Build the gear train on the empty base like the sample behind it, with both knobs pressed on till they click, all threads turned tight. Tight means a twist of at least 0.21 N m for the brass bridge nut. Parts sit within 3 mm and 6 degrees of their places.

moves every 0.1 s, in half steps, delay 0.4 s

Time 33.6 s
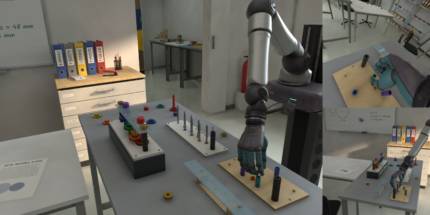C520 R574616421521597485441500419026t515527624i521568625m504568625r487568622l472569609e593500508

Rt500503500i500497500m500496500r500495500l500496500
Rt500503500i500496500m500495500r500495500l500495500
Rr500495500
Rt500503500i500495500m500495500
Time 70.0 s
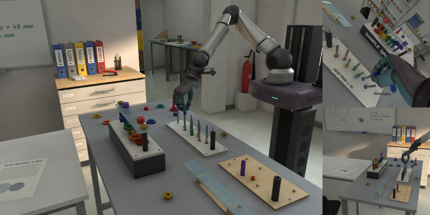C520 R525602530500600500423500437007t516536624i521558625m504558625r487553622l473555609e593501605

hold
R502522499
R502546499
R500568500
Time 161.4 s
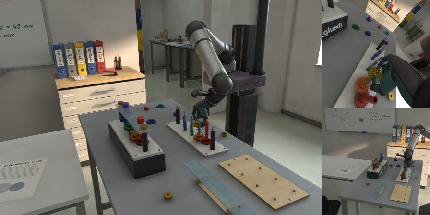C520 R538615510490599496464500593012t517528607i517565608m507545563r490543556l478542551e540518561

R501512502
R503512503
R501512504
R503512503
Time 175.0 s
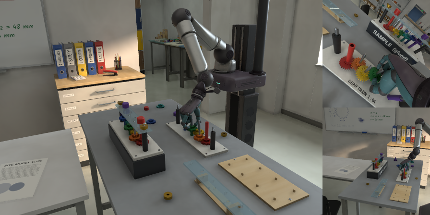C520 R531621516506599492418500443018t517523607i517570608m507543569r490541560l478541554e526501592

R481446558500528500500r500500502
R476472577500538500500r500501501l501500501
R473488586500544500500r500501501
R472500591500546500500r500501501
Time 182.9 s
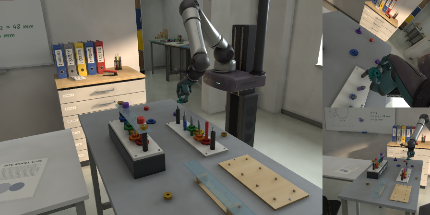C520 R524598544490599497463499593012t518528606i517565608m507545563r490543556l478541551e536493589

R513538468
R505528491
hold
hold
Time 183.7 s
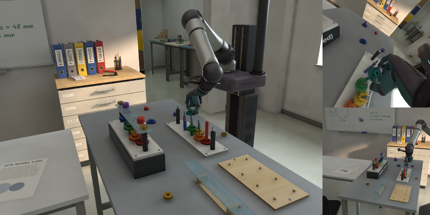C520 R531606525490599496464500593012t518528606i517565608m507545563r490543556l478541551e537505573

hold
R501498504
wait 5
R501500504500496500500
R501502504500488500500
R500504506500484500500
R500508503
R500510503
R501512502
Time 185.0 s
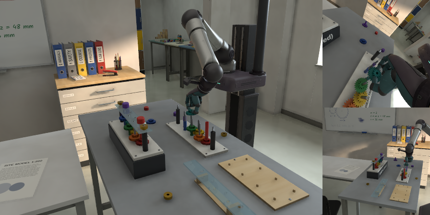C520 R531606525490599496461500592012t518528606i517565608m507545563r490543556l478541551e537504573

R501512502t498503498
R501512502
R501512504
R501512504
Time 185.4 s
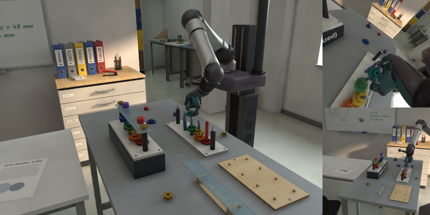C520 R531608525490599496457500590012t518528606i517565608m507545563r490543556l478541551e537505573

R500512503
R501512502
R501512502
R501512502
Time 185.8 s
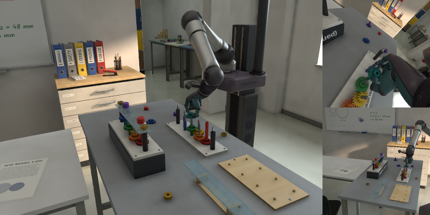C520 R531610525490599496457500590012t517528606i517565608m507545563r490543556l478541551e536506572

R501512502
R501512502
R503512503
R503512503
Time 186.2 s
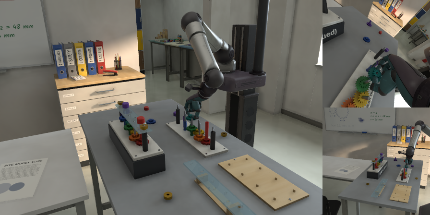C520 R531613525490599496457499590012t517528606i517565608m507545563r490543556l478541551e536508571

R501512504
R500514503
R500514503
R501512502
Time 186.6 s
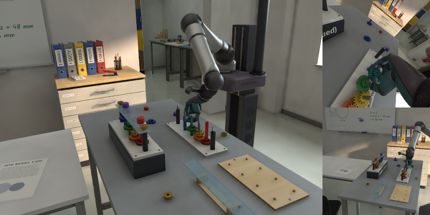C520 R531615525490599496457500590012t517528606i517565608m507545563r490543556l478541551e536509570

R501512502
R501510502
hold
hold
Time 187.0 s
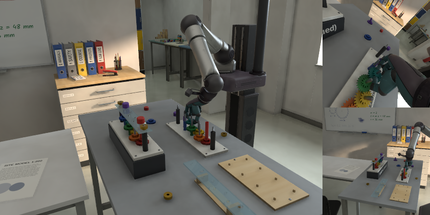C520 R531618525490599496457499590012t517528606i517565608m507545563r490543556l478541551e535511569

hold
R500498503t499502499i501495497
R500496503t500501500i500499500
Rt500498500i500502500
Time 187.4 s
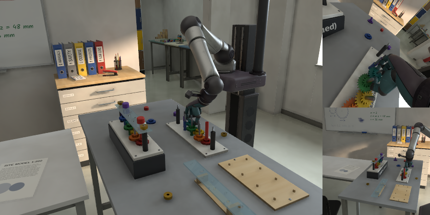C520 R531619525490599496457500590012t517528606i517565608m507545563r490543556l478541551e535512569

Rt500496500i500504500
Rt500495500i500504500
Ri499504500m500500501r500499501l500500501
Rt500499500m500499505r500498504l500500503
R503494503m500500506r500499503l500499503
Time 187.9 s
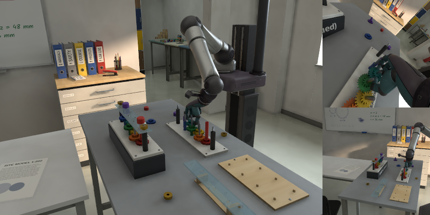C520 R531619525490599496457500590014t517527607i517566609m507545563r490543556l478541551e535512569

R503470503i500500499m500500506r500498506l501498506
R500440503t500499500i500501499m500500506r500499504l501499503
R497416505r500500504l500500503
R491412511500496500500m500499504r500500503l500500502
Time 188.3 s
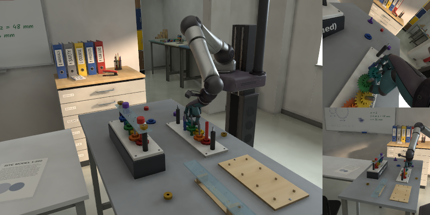C520 R531619525490599496457500590019t517523607i517571609m507544566r490542558l478541553e535512569

R474432525500486500500r500499503
R454460541500476500500r500500502
R434492558500466500500r500500502l501500501
R420512570500458500500r500500501
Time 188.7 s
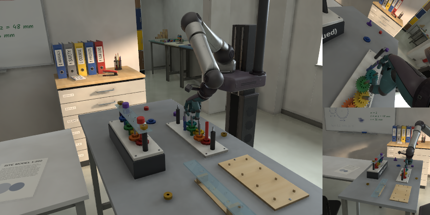C520 R531608525490599496457500590020t517522607i517572608m507544573r490541563l478540557e537504574

R414524575500454500500
R411524577500454500500
R412526576500454500500
R411526577500454500500
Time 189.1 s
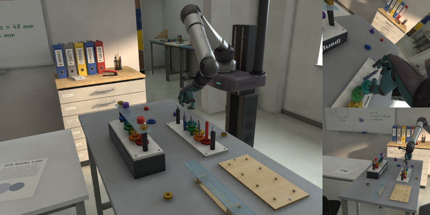C520 R522602533491599494443500582020t517522607i517572608m507543574r490541566l479539559e535497585

R412526576500454500500
R411526575498456501500e480494576
R414532575498458501500e477502572
R420538570500460500500
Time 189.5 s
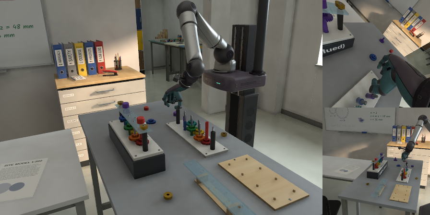C520 R506607546494599492422500562020t517522607i517572608m507543574r490540566l479540559e531493598

R440546553500468500500
R463548534500480500500
R484534516
R495516507498498501500
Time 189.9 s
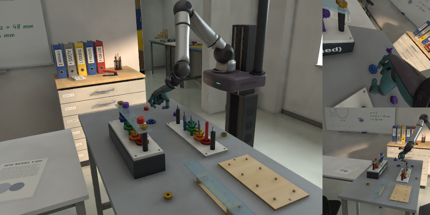C520 R490613559496599490408500539020t517522607i517572608m507543574r490540566l479540559e527493611

hold
hold
hold
hold
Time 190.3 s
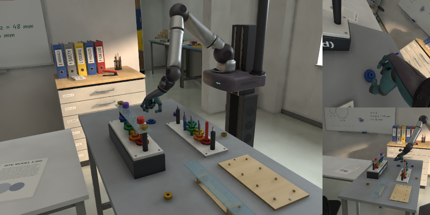C520 R483620564498599490404501527020t517522607i517572608m507543574r490540566l479540559e523496613

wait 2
R498506501500490500500
R494516502500478500500
R493528504500472500500
R491534502500472500500
R496544501500482500500
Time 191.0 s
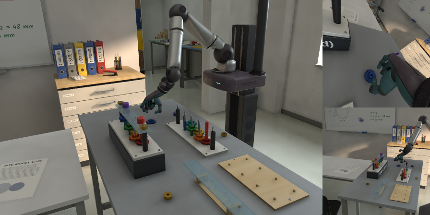C520 R483620564497599490404500527020t517522607i517572608m507543574r490540566l479540559e523497613

R498550501t500505500i501494500
R501540502i501490500
R501522502i500495500
Ri500495500
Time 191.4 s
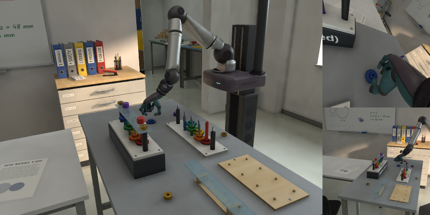C520 R481626564499599490401500511020t517522607i517572608m507543574r490540566l479540559e520501615

Rt500499499i500499499
Rt500501499i501496499m500500498r500500498l500500499
Rt500503499i501496498m500500497r500500497l500500497
Rt500504499m500500497
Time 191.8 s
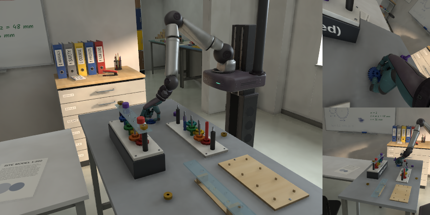C520 R481632564499599490400500510013t517526606i517565608m507543574r490540566l479540559e517505614

R501496502t500505499i500494499m500500497r500500497
R503474500500498500500i501493498m500500497r500500497l501501498e511482509
R507444496500496500500m500500497l501501498
R523416484500488500500m500500497r500500497l501501498
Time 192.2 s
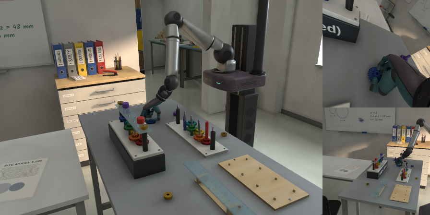C520 R481632564499599490400500510012t517527606i518564607m507543572r490540564l479540557e517505614

R544404468500478500500m500500497l500500498
R564406452500466500500m500500497r500501497l500500498
R576416441498458501500
R581428438500454500500m500500497r500501498l500501498e561448504
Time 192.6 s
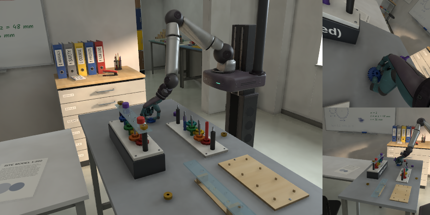C520 R482626564500599490400500508012t517527607i518564608m507544568r490540561l479540555e521498616

R584438435500454500500
R584448435500454500500m500501498r500501498
R584458435499454498500
R584470435499454498500
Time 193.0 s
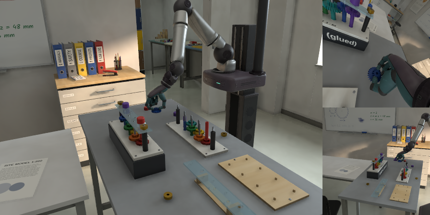C520 R493610555501599490401500487011t518528607i518564608m507544565r490541558l479541553e534486616

R582480436499454498500m500501500r499502499
R578496440500458500500
R570510447498462501500
R549526465498474501500e463528484
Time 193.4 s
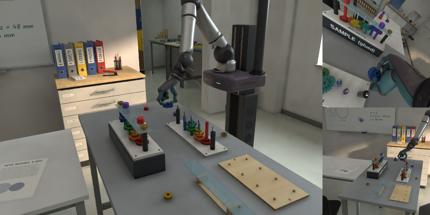C520 R508601543504599491409500459012t518528607i518564608m507544563r490542556l478541551e542480615

R529534481499484498500e454534489
R512526495
R504512499
hold
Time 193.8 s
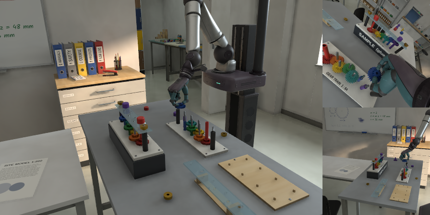C520 R521601532506600492422500437012t518528607i518564608m507545563r490543556l478542551e540482611

hold
hold
hold
hold
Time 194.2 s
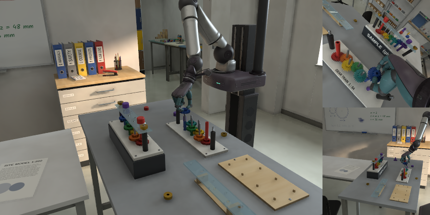C520 R524606530507599492425500434012t518528607i518564608m507545563r490543556l478542551e536485610

hold
R501500504498492501500
R501502507500480500500
R501506507500476500500
R501508504
R503510503
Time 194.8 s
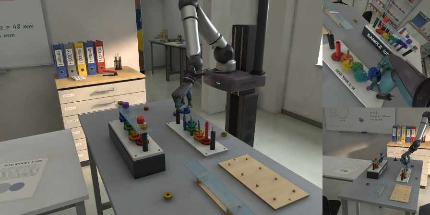C520 R524606530507599492426500433012t518528607i518564608m507545563r490543556l478542551e536485610

R501512502
R501512502
R501512502
R500512503
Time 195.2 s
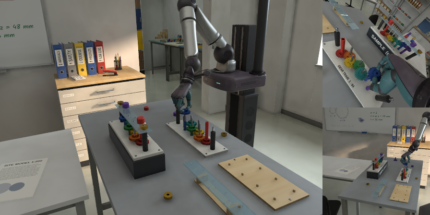C520 R524607531508599493433500426012t518528607i518564608m507545563r490543556l478542551e534486612

R503512503
R503512503
R503512503
R501514504
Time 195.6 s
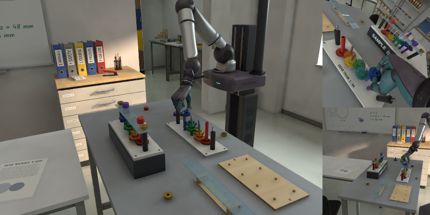C520 R524610531508599493433500426012t518528607i518564608m507545563r490543556l478542551e531489611

R501514504
R503512503
R503512503
R503512503
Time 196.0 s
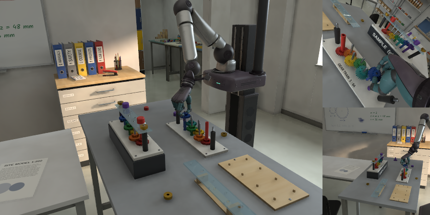C520 R524612531508599493433500426012t518528607i518565608m507545563r490543556l478542551e528491611

R501512504
R501512504
R501514504
hold
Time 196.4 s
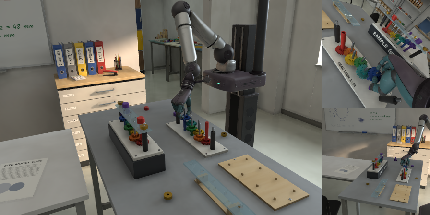C520 R524615531508599493433500426012t518528607i518565608m507545563r490543556l478542551e526494611

hold
R503500503
hold
hold
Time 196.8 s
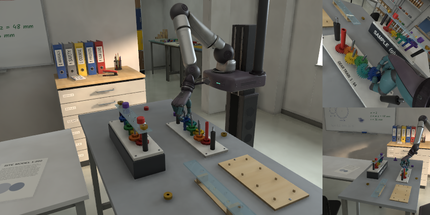C520 R524617531508599493433500426012t518528607i518565608m507545563r490543556l478542551e524496610

R501498504t500502499i501495498
R501496504t500501500i500499500
Rt500498500i500502500
Rt499496500i499504500
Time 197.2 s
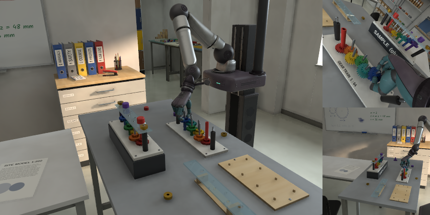C520 R524617531508599493433500426012t518528607i518565608m507545563r490543556l478542551e524496610

Rt499495500i499504500
Rt500497500
Rt500499500i500502500m500499505r500499502l500499503
R500494500i500501499m500498507r500498506
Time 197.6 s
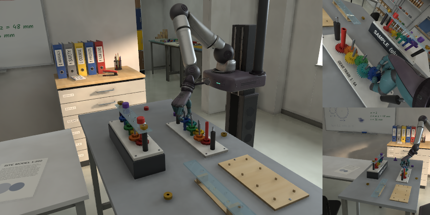C520 R524617531508599493433500426015t518526607i518567609m507545563r490543556l478542551e524496610

R501472502m500498507r500498504l501498506e519478507
R501448502m500500506r500498506
R501426502m499500505r500499505l500500503
R501422502r500499505l500500502
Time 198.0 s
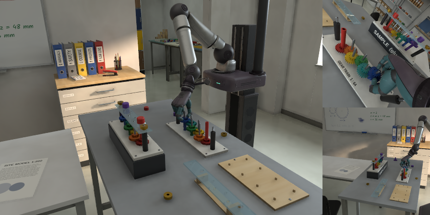C520 R524617531508599493433500426019t517523607i517570609m507544567r490542558l478541553e524496610

R501442502500498500500r500500502l500500502
Rr500500501
hold
hold
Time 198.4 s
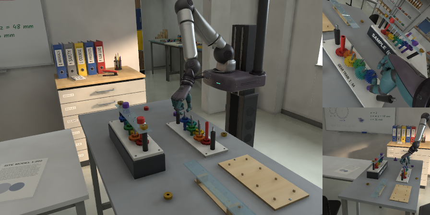C520 R524606531508599493433500426018t517523607i517570608m506543574r490540565l478540558e535485612

hold
hold
Rt500498504i500504506m500500505r500500501
Rt500490513i500514515m500502521r500498512l501498506
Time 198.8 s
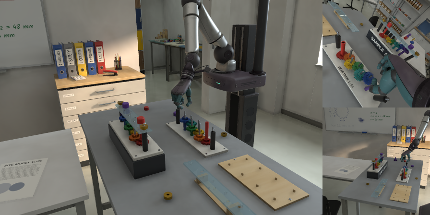C520 R524602531508599493434500425018t517523607i517570608m506543574r490540566l478539559e540482612

Rt500476517i501527516m498522542r499508538l501500526
Rt499469512i503530509m498555545r497541554l497523546
Ri505520502m499554529r498565542l492558539
Rt498488499m500542509r499552519l492563517
Rt499495499m500519500r500527501l496540499
Rr500513498l500515495
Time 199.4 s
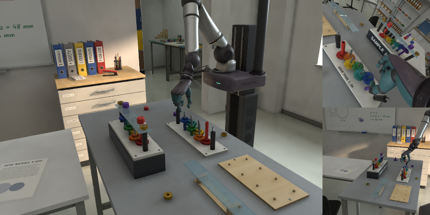C520 R524602531508599493434500425049t517507623i517592624m504552607r489540591l480536576e540482612

Rl501505498
R498498507t499505501i500495501m500494500r500496499l500499500
R483492520t499515501i500488501m500488500r500489500l500492504
R462488539501502502500t499516501i500486501r500489500l500490505
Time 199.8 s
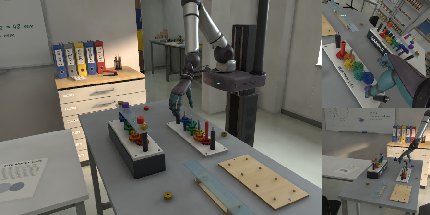C520 R524602531508599493434500425096t516489623i521605624m504605626r488599623l472600605e540482612

R438482560t500513500i500489500m500489500r500488500l500488503
R421478577501502502500t500511500i500489500m500488500r500489500l500489502
R410480586503502503500t500513500i500489500m500488500r500489500l500486501
R407484588t500513500i500489500m500488500r500488500l500488500
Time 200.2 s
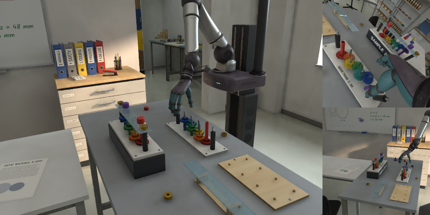C520 R522602532508599493434500425085t515497625i521596626m504598626r488597622l472596607e541481614

R407494588503504503500t500511500i500489500m500488500r500488500l500489500
R407502588t500509500i500488500m500488500r500488500l500495500
R409508587503504503500t500509500i500492500m500489500r500493500l500495500
R409512587t500503499i500497499m500499499r500494500l500497500
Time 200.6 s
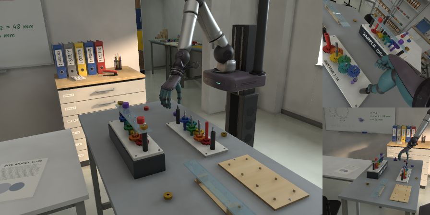C520 R508599546506600494433500426055t515513625i521582626m504584626r488584622l472580610e546477619

R409514587503502503500t500502500i500496500m500496500r500496500e468520530
R409516587503502503500t500501500i500497500m500498500e467524525
R409516587503502503500t501506499i500495499m500496499e465526521
R409518587503502503500t500501500i500498500m500499500e465528521
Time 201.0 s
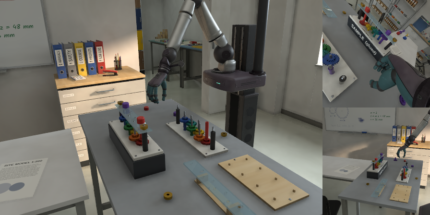C520 R491599561505600495431500427030t515524625i521570626m504570626r488571622l472571609e543479625

R409518587503504503500t500505499i500497499m500498499e463530521
R410518586504502505500t500499500i500501500m500500501e461534519
R410516586i500501500e461536519
R410516586503502503500t500498501e459540519
